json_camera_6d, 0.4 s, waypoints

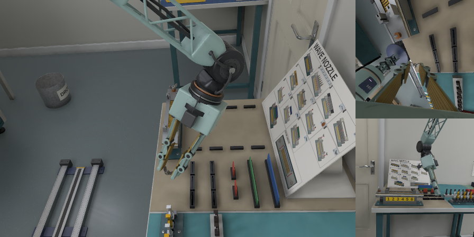R -22 138 866, -38 82 44, 84 50 -21, 32. Camera 766, -9 -74 -67
{"arm": {"position": [-0.022, 0.138, 0.866], "rotation": [0.392, -0.290, 0.873, 0.840, 0.501, -0.210], "gripper": 0.032}}

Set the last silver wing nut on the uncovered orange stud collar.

{"arm": {"position": [-0.025, 0.103, 0.850], "rotation": [0.145, -0.746, 0.650, 0.832, 0.447, 0.328], "gripper": 0.000}}
